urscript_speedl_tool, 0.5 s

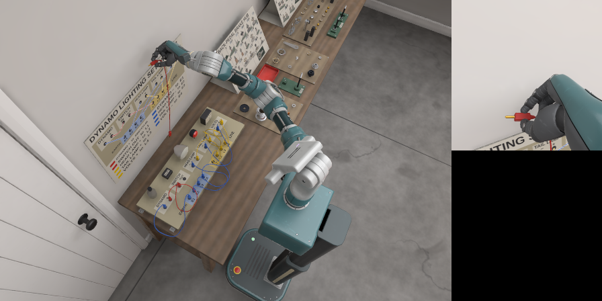R -233 873 811, -81 58 -7, -34 -36 87, 0, tips 8 37 123, 17 57 125, 7 45 62, -10 43 56, -22 42 51. Base. Camera 1482, 2 89 46, 100 -2 0

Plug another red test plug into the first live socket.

speedl(in_tool([0.000, 0.002, -0.002, 0.00, 0.00, 0.00]), a=5)
rq_move(254)
set_thumb([0.000, 0.000, 0.000])
set_index([0.000, 0.000, 0.000])
set_middle([0.000, 0.000, 0.000])
set_ring([0.000, 0.000, 0.000])
set_little([0.000, 0.000, 0.000])
set_base([0.000, 0.000, 0.000])
